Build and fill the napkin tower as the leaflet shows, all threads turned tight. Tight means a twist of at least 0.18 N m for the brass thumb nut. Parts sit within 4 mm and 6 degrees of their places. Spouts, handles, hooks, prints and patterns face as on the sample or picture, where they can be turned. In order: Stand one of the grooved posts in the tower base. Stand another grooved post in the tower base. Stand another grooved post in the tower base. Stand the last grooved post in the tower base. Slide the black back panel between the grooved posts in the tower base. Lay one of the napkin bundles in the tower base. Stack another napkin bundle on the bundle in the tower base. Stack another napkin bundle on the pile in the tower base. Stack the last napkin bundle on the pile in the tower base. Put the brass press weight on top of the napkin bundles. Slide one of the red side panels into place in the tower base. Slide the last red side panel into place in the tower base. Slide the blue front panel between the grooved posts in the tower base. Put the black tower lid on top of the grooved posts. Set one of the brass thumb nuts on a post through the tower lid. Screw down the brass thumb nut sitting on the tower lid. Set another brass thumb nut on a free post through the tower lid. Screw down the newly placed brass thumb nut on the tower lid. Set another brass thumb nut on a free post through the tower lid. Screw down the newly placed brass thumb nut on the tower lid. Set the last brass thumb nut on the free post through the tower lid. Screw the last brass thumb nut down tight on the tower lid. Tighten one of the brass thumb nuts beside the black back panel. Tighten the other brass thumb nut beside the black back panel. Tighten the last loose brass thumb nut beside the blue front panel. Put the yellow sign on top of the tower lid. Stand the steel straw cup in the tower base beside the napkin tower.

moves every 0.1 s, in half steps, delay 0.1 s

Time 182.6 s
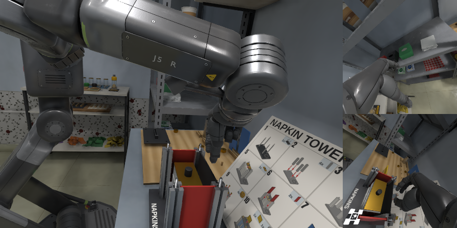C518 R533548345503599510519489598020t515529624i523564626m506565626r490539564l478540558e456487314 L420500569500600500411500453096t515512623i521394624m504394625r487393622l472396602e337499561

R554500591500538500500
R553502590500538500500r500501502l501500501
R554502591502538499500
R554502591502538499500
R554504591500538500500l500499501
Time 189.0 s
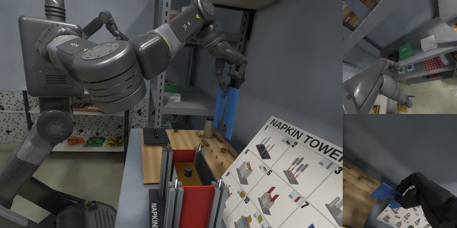C518 R543518384510599497598491515000t515538624i524552625m506553625r490543555l478542551e473506323 L420500570500600500411500454096t515512623i521394624m504394625r487393622l472396602e337499561

R424474415499500503500e356370422
R423474417499502503500e354380449
R425476417499502503500
R425476417496502502500
R426476414
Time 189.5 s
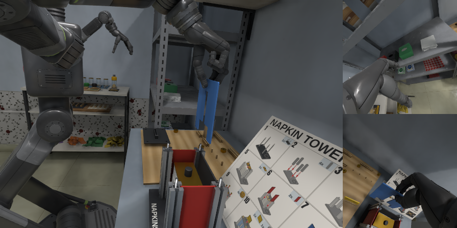C518 R525513364508600496599492514000t515538624i524552625m506553625r490543555l478542551e444482311 L420500569500600500411500453096t515512623i521394624m504394625r487393622l472396602e337499561

R429476415
R434488421499502503500
R442508433
R461528452
R483540479496500502500
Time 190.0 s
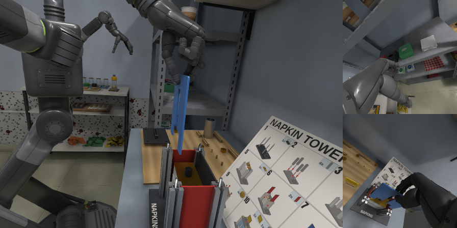C518 R507512343508600495599493513000t515538624i524552625m506553625r490543555l478542551e410479310 L420500569500600500411500454096t515512623i521394624m504394625r487393622l472396602e337499561

R498534496
R503518501
hold
hold
hold
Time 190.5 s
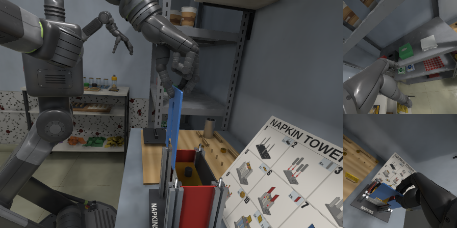C518 R506517342507600493599494513000t515538624i524552625m506553625r490543555l478542551e408480310 L420500570500600500411500453096t515512623i521394624m504394625r487393622l472396602e337499561

R503498501
Rt502510497
R506498504
R506498504
hold
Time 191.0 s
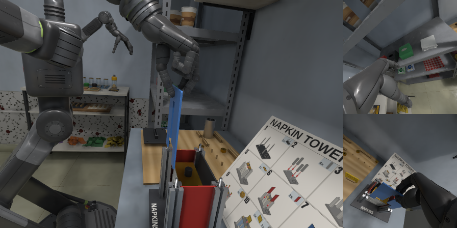C518 R507517343507599493599494513000t516538624i524553625m506553625r490543555l478542551e409479310 L420500569500600500411500454096t515512623i521394624m504394625r487393622l472396602e337499561

R503500501
hold
hold
hold
hold
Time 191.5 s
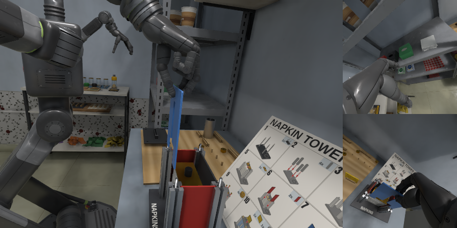C518 R507517343507599493599494513000t516539624i524553625m506553625r490543555l478542551e409479310 L420500569500600500411500454096t515512623i521394624m504394625r487393622l472396602e337499561

hold
hold
hold
hold
R501500502
hold
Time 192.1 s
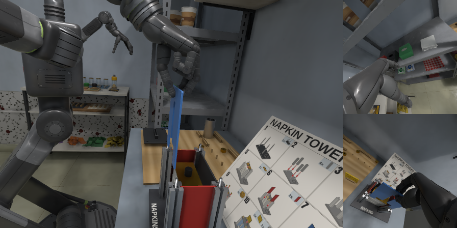C518 R507517343507600493599494513000t516539624i524553625m506553625r490543555l478542551e409479310 L420500569500600500411500453096t515512623i521394624m504394625r487393622l472396602e337499561

hold
hold
R505510502
R505520502
R505524502
R503520501
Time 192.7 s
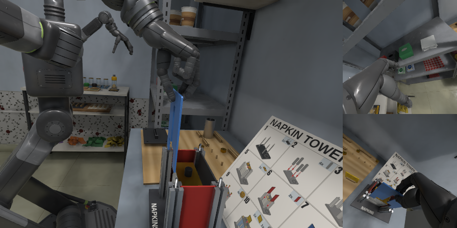C518 R507520343507600493599494513000t516539624i524553625m506553625r490543555l478542551e409480310 L420500569500600500411500454096t515512623i521394624m504394625r487393622l472396602e337499561

R504516503
R502514504
R502510504
R501508502502498499500
R502508495507500501500
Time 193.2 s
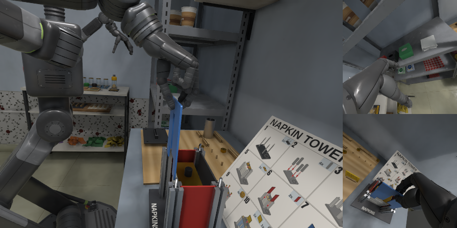C518 R507524343508600494599493513000t516539624i524553625m506553625r490543555l478542551e409480310 L420500569500600500411500454096t515512623i521394624m504394625r487393622l472396602e337499561

R504510489510500502500
R505512487507500501500
R504512489504500500500
R504508494503500501500
hold
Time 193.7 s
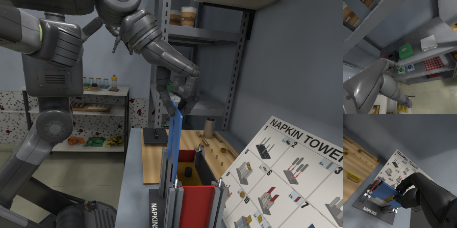C518 R507527341507600499599493513000t516539624i524553625m506553625r490543555l478542551e408482310 L420500569500600500411500454096t515512623i521394624m504394625r487393622l472396602e337499561

hold
hold
hold
R501518502e497510499
R501540502
R501560502
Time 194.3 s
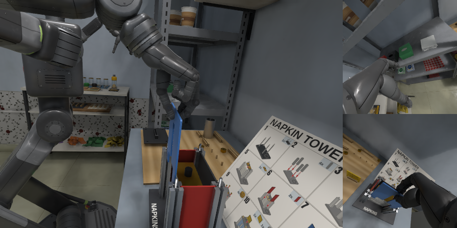C518 R507531341507600500599494513000t516539624i524553625m506553625r490543555l478542551e408484310 L420500569500600500411500453096t515512623i521394624m504394625r487393622l472396602e337499561

R503568501
R503574501
R503574501
R501574502e511518495
R501570502
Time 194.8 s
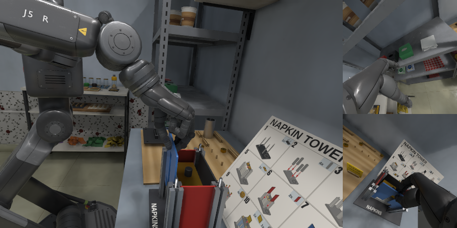C518 R507548341506600500599494513000t516539624i524553625m506553625r490543555l478542551e409485309 L420500569500600500411500453096t515512623i521394624m504394625r487393622l472396602e337499561

R501558502
R503544501
R503528501
R501518502
R501510502
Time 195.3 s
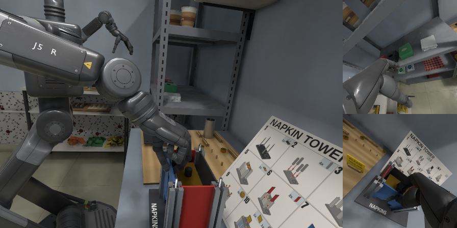C518 R507560341507600500599494513000t516539624i524553625m506553625r490543555l478542551e412489308 L420500569500600500411500454096t515512623i521394624m504394625r487393622l472396602e337499561

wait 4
Rt501505498i499497499m500498499
R503498501t500501500i500500501m500499500
R503496501t500499500i500501500m500501500
R503494501t500498500i500502500m500502500
R501478502t500498500i500503500m500503500
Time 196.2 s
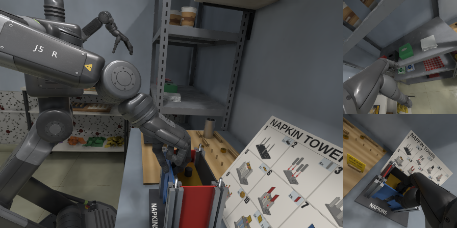C518 R507561341507600499599494513002t516537624i524554625m507554625r490543555l478542551e413489308 L420500569500600500411500453096t515512623i521394624m504394625r487393622l472396602e337499561

R501456502t500501500i500499500m500499500e484488504
R504432507t500496500i500506500m500506500r500499502l500499501e487486504
R510418520t500489500i500511500m500512500r501496504l501497503
R524426548501498502500i500513500r500499505l500499504
R536450578m500508500r500499503l501499503
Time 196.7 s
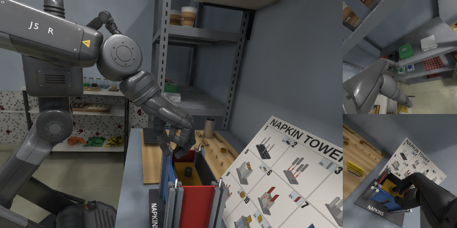C518 R508548342507600499599493513013t516532624i524560625m507560625r490542557l478540552e411486308 L420500569500600500411500454096t515512623i521394624m504394625r487393622l472396602e337499561

R543486597499498503500r500500506l501500505
R545514605
R541530605501498502500r500500504l500500504
R535534607r500500502
R528534607501500502500
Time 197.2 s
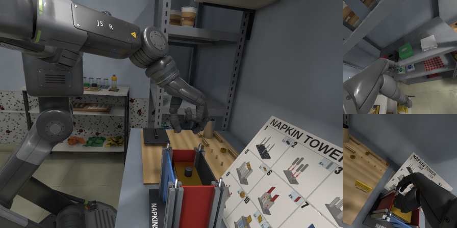C518 R518545366505600500599495515028t516525624i524568625m507568625r490540565l479539558e435489308 L420500570500600500411500453096t515512623i521394624m504394625r487393622l472396602e337499561

R521536610
R513538612501498502500
R506538611
R495536612
R486536607498498501500
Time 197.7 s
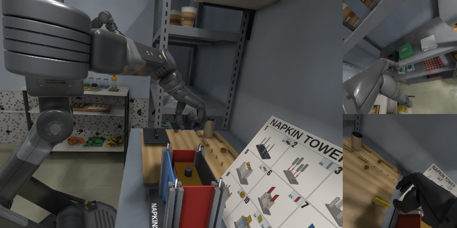C518 R522556397503600500599497516028t516525624i524568625m507568625r490540566l478539560e470503320 L420500569500600500411500453096t515512623i521394624m504394625r487393622l472396602e337499561

R475538608499498503500e590550578
R467536605
R459534603
R452534602501498502500
R448534597
